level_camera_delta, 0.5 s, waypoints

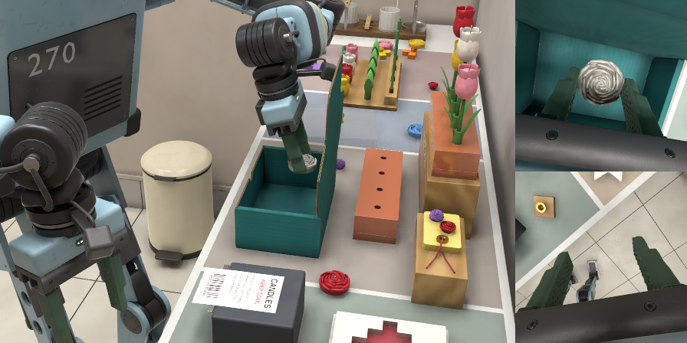R -185 524 567, 11 99 -9, -63 0 -78, 66. L 74 570 1005, 31 95 -8, -21 -1 -98, 46. Base. Camera 1547, 0 51 86, 100 0 0

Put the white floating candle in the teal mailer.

R500500500 L500541504500501500491 B500500500
